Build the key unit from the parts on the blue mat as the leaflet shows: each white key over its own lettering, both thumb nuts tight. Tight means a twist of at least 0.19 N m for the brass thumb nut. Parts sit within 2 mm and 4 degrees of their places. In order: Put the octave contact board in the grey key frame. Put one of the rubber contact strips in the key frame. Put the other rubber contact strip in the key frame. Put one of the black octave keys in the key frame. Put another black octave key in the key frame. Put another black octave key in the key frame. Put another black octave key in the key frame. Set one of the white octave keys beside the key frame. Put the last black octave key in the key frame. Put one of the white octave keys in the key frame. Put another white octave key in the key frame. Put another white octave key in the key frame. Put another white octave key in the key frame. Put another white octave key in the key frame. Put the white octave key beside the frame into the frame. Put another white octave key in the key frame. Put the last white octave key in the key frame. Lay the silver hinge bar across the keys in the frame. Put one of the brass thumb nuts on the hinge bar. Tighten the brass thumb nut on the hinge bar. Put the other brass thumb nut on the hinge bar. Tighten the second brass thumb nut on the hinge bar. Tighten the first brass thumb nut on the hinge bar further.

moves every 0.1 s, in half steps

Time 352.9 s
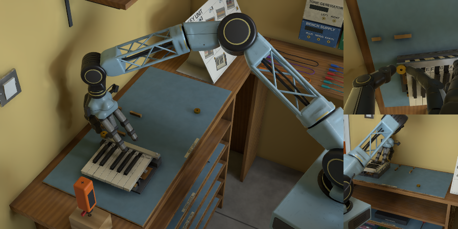C542 R439783546501600500581499442021t500477675i530622659m500522678r470623658e550683548

R500498500500592500500i500492506r500493506e499480480
R499498502502596501500i500492506m500488496r500492506
R500498503502598501500i500492506r500492506
R500498503499598502500i500492505r500492506
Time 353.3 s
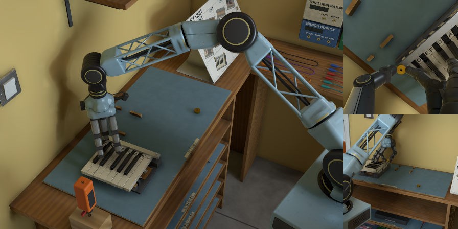C542 R439783546501600500521500402019t500478675i530612667m500521678r470613667e549678543

R500498503499598502500i500492505r500492505
R500498503500598500500i500492505r500493505
R500498503500598500500i500492505r500496503e494482473
R500498503500598500500i500492504r500496502
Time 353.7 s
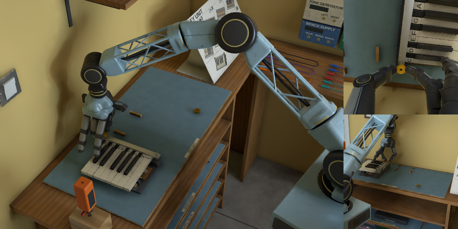C542 R439783546500600500462500407019t500478675i530603672m500521678r470607671e548674538

R502498504500598500500i500493503r500501499
R500498503500598500500i500495502
R502498501500598500500i500497502
R503498503500594500500i500498501
